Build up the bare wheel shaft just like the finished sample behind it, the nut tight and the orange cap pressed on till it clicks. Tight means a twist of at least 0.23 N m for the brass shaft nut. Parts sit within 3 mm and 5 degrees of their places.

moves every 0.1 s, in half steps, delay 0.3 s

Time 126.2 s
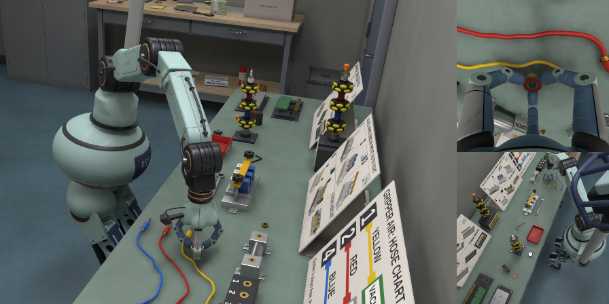C525 R494686500500600500495500600026t500478632i518510632m482510632e459587570

hold
hold
R503490517496500499500t500505497i493496496m507496496
R507478538492500497500t500509495i488493492m512493492
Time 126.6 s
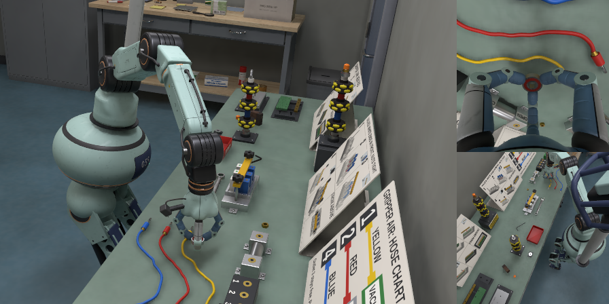C525 R494681500500600500495500600026t500478632i518510631m482510632e459584572

R511462563487500492500t500511494i485492490m515491490
R511456581482500489500
R511450594478498486500t500511494
R513452596477498483500m515491489
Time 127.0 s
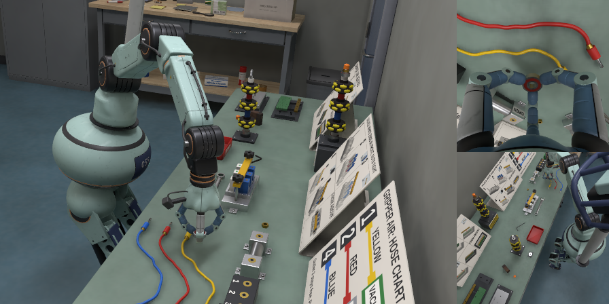C525 R495679505502600496495504600025t500479631i518510631m482510631e459578575

R514452598481500484500
R513454596484500485500
R513456594494498489500
R515456596501498494500
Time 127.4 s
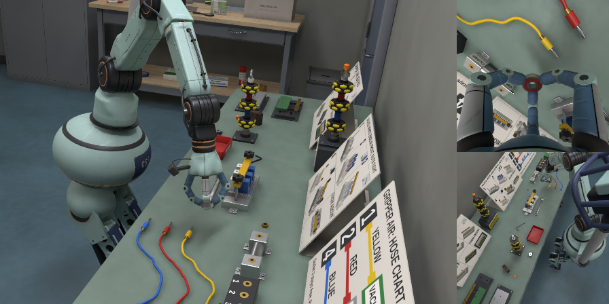C525 R498668525514597479496522597025t500479631i518510631m483510632e456555595

R517458595505498497500
R517458597507498497500
R517458597507496497500
R517458597509496498500
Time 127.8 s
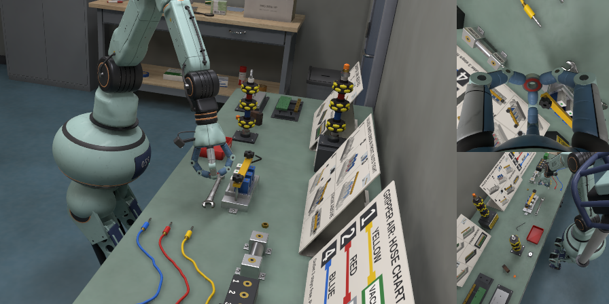C525 R502658546522594474497527596025t500479631i518510631m483510632e450542613

R517458597508498499500
R517460597508498499500i485491490m514490489
R519462597509498498500
R519464597509498498500
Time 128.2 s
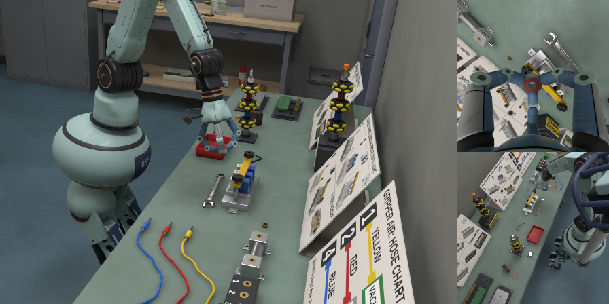C525 R505648568525594478496523597025t500479631i518510631m483510632e443535628

R516464599509496498500
R519464597509496498500
R519464597511498498500
R518466599511498498500
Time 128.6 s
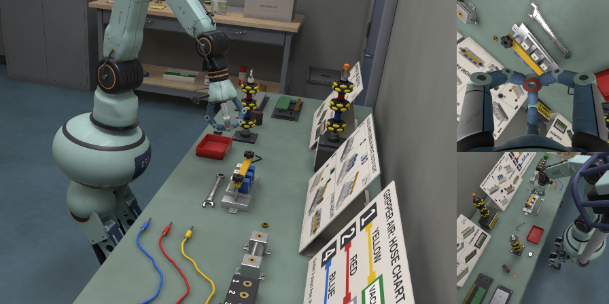C525 R509640589527595483495519598025t500479631i518510631m482510632e434531639

R518466601510496500500
R518468599510496500500
R520468599511496498500
R520470599511496498500
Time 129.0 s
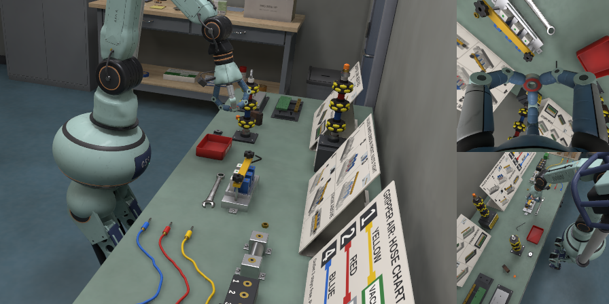C525 R513632612529595489494514599025t500479631i518510631m482510632e425530644

R520472601510498500500m514489489
R520472601510498500500
R520474601512496502500
R520476603511496504500
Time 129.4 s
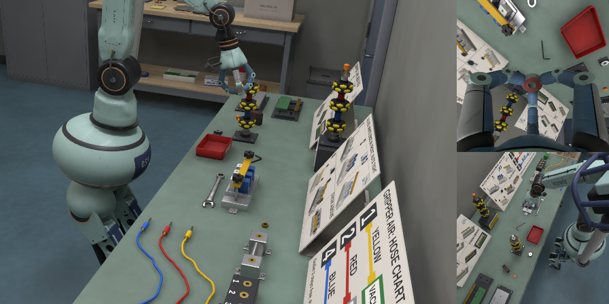C525 R517626634531595495492508599025t500479632i518510631m482510632e419529644

R521478606508498510500
R522480604505498519500
R524482604501498527500
R526486604499498528500
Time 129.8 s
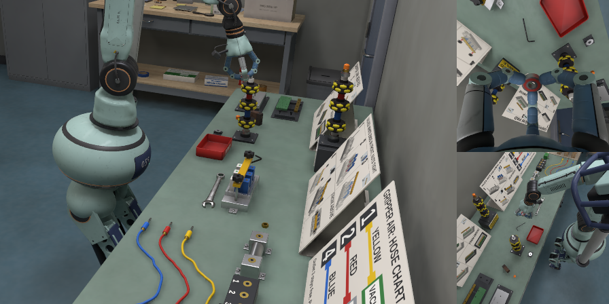C525 R520620656529596502490501599025t500479632i518510631m482510632e421529642

R524492602497498528500
R521496595495498526500
R515504574497500518500
R509508550498500510500
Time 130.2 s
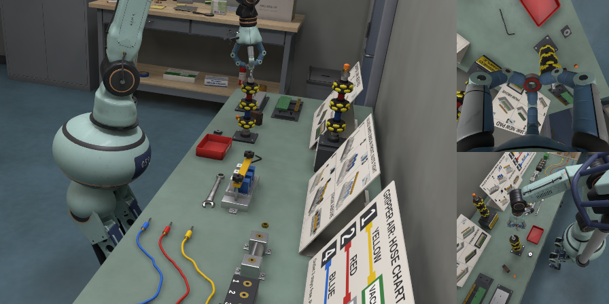C525 R525617679511599501489500599025t500478632i518510631m482510632e437532646

R504504523
R501502506
hold
hold
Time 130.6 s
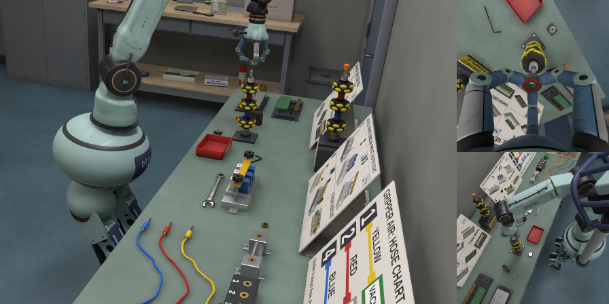C525 R527617694499600498489502599025t500478632i518510631m482509632e451537655

R500508500500500498500
R500518500501500496500
R500520500501500496500
R500518498
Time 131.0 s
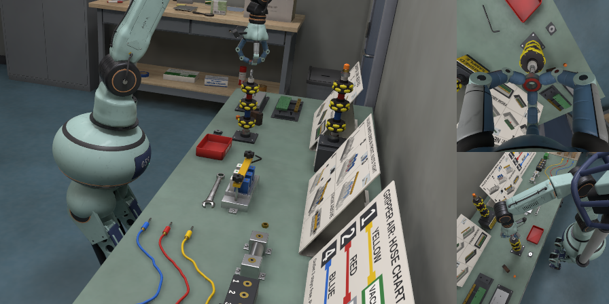C525 R527618694500600499489501599025t500478632i518510631m482509632e452537655

R498520498
R498526498
R498526498t500512493i487491491m514488489
R496526499
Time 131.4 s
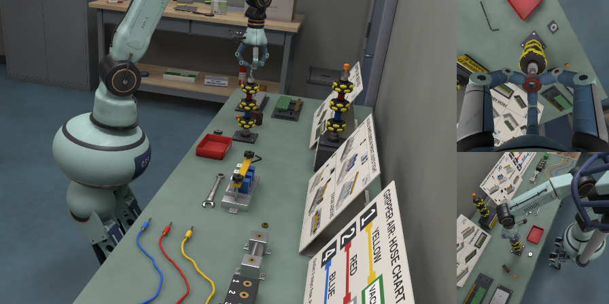C525 R527622694502600499489501599025t500478632i518510631m482509632e452537655

R498520500
R502514500
R506508503
R507506505
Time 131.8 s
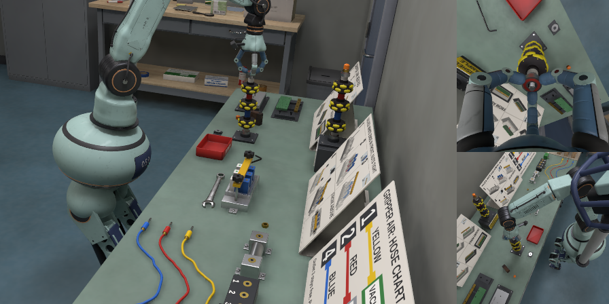C525 R527628693502600499488501599025t500478632i517510631m482509632e453537655

R504508503
R502506500
R500504500
hold
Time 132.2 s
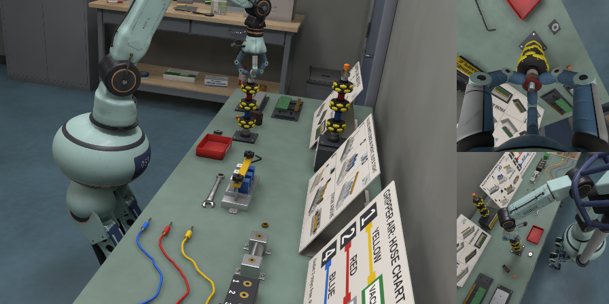C525 R527629694501600499488501599025t500478632i518509631m482509632e454538656

hold
hold
R500504498
R500510498
R500508500
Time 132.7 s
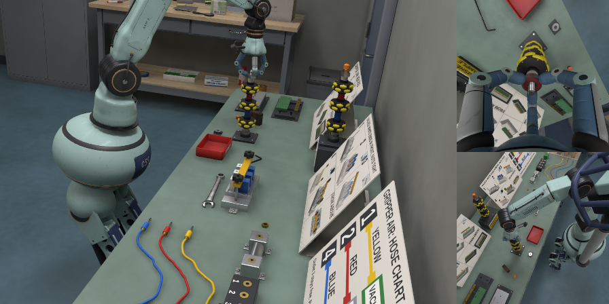C525 R527630694502600499489501599025t500478632i518509631m482509632e454538656

hold
hold
Rt500506497i493495496m507494495
R500496500t500499500i499500500m501500500
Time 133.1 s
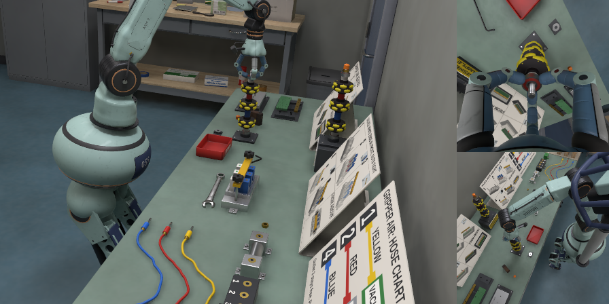C525 R527631694502600499488501599025t500478632i518509631m482509632e454538656

R500484500t500498500i502501500m498501500
R500470500t500496500i504502500m496502500
R500454500t500494500i506503500m494504500
R500444500i505504500
R498452500t500498500
R500466502i501502501
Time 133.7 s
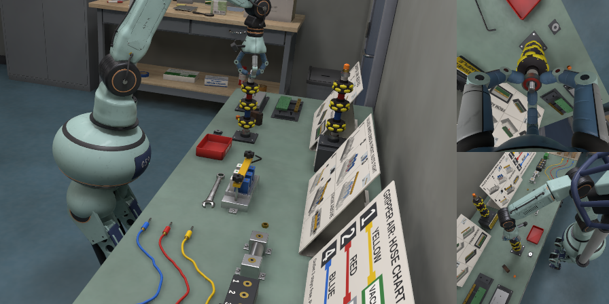C525 R527628694502600499489501599030t500475632i520510632m480510632e453538656

R500482502
R500496500
hold
hold
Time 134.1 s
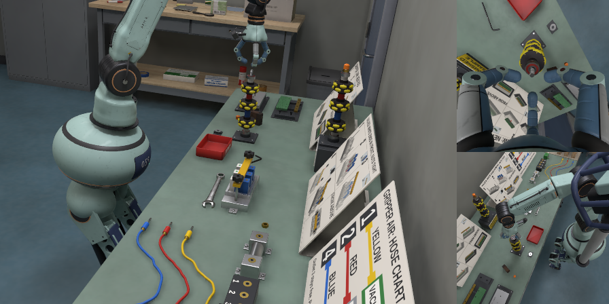C525 R527618694502600499489501599041t500471632i524514632m475514632e451537655

R486496508500498498500t500501500m501500500
R468494517501496494500t500504499i496497498m504498498
R447510521504496489500t500501500i500499500m501500500
R433532522507494485500t500504499i495497498m504498498
R434554516510492481500t500499501i500500501m500500501
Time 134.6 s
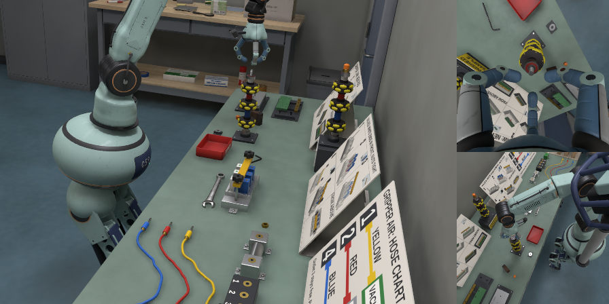C525 R526617695502600499488501599041t500471632i525514633m475514632e450536655

R442572508512492480500t500500501
R451584501511494482500t500499501
R460590499506492487500
R469590500500492500500
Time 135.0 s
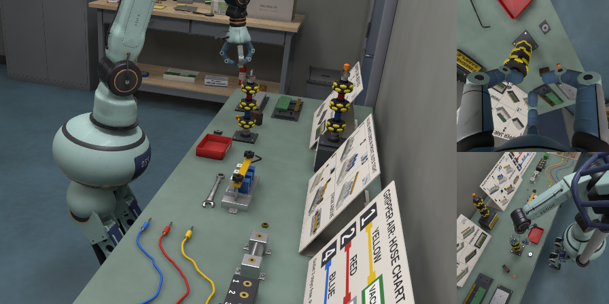C525 R513623699514599504483498599033t500475632i521512632m479512631e438532650

R476594500494492511500
R484596499490492519500
R488594498490494523500
R490590498490494521500
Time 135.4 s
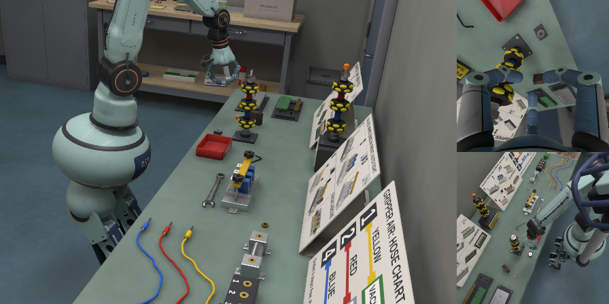C525 R504643700521597510477495597036t500474633i522513633m478513632e436532649

R494584499491494517500
R496564499494494511500
R498542500497496508500
R500520498
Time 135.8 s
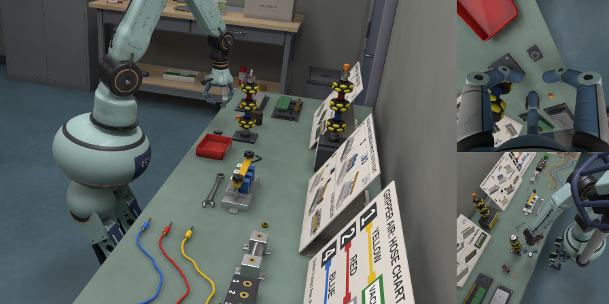C525 R501664699506600503473499596036t500474633i522513633m478513632e452538659

R500506500
hold
hold
R500516500
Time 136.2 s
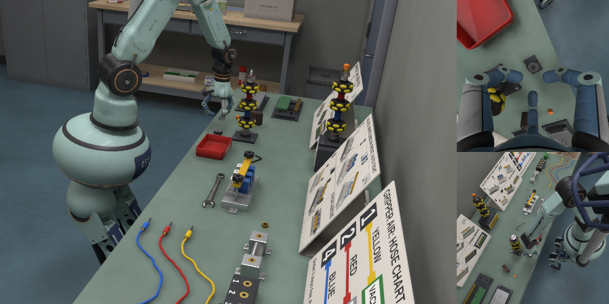C525 R500674699500600500470500595036t500474633i522513633m478513632e460543665

R500536500
R500552500
R498556502
R498546502
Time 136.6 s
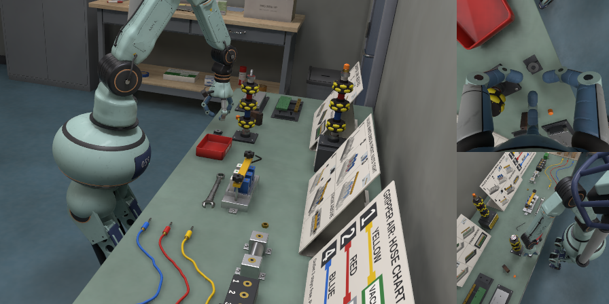C525 R500676699500600500470500595036t500474633i522513633m478513632e461543666

R498530500
R500514498
hold
R500500500
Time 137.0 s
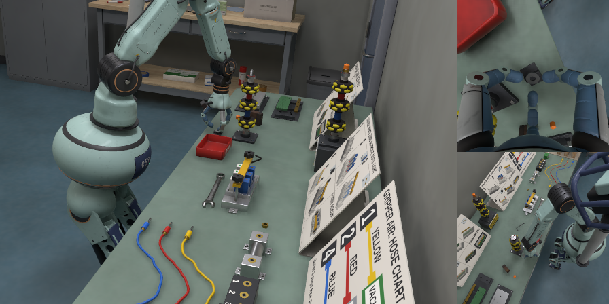C525 R500687699500600500470500595036t500474633i522513633m478513632e468549670

hold
Rt500506500i495498500m504498500
hold
R500502500i495497500m504498500
Rt500503500i496497500m504498500
